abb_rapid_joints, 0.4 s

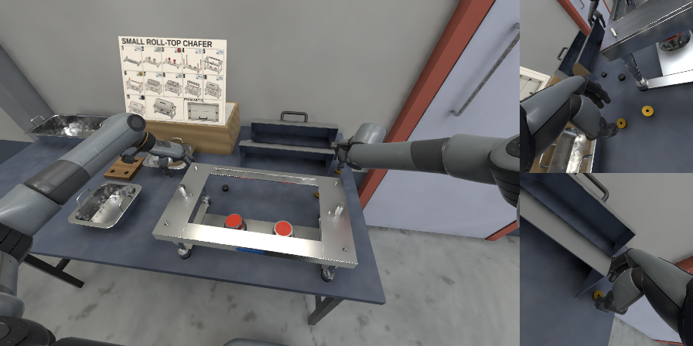R joints 88 46 -119 70 72 -25 67, 758 -230 59, 0 1 -100, 100 -1 0, 42, tips 17 18 123, 26 76 125, 6 76 124, -13 40 67. L joints 31 62 -24 85 94 -70 -49, 603 352 91, 0 1 -100, -49 87 1, 43, tips 17 -19 124, 26 -79 125, 6 -78 125, -13 -40 66. Torso joints 627. Base. Camera 131 10 604, 70 8 -71, 12 -99 0
T_ROB_R: MoveAbsJ [88.0,45.9,-119.4,69.7,72.0,-24.5,67.4], vmax, fine, tool0;
T_ROB_R: g_MoveTo 41.8;
T_ROB_R: Set_thumb [16.8,17.6,123.3];
T_ROB_R: Set_index [26.2,76.0,124.9];
T_ROB_R: Set_middle [5.6,75.9,124.5];
T_ROB_R: Set_ring [-13.1,40.4,66.7];
T_ROB_L: MoveAbsJ [30.8,62.4,-23.6,85.3,93.8,-70.0,-48.5], vmax, fine, tool0;
T_ROB_L: g_MoveTo 43.0;
T_ROB_L: Set_thumb [16.9,-19.0,123.5];
T_ROB_L: Set_index [26.4,-78.5,124.7];
T_ROB_L: Set_middle [5.6,-78.3,124.6];
T_ROB_L: Set_ring [-13.1,-40.3,65.9];
Set_torso [627.2];
Set_base [0.0,0.0,0.0];

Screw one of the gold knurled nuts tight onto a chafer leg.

T_ROB_R: MoveAbsJ [88.0,45.9,-119.4,69.7,71.9,-24.5,67.4], vmax, fine, tool0;
T_ROB_R: g_MoveTo 41.7;
T_ROB_R: Set_thumb [16.8,17.1,123.3];
T_ROB_R: Set_index [26.3,75.9,124.9];
T_ROB_R: Set_middle [5.6,75.8,124.5];
T_ROB_R: Set_ring [-13.3,40.4,66.8];
T_ROB_L: MoveAbsJ [30.1,60.3,-24.5,82.2,93.1,-68.8,-52.1], vmax, fine, tool0;
T_ROB_L: g_MoveTo 41.6;
T_ROB_L: Set_thumb [16.4,-18.0,123.4];
T_ROB_L: Set_index [26.4,-76.0,124.7];
T_ROB_L: Set_middle [5.6,-76.4,124.3];
T_ROB_L: Set_ring [-13.1,-40.4,66.9];
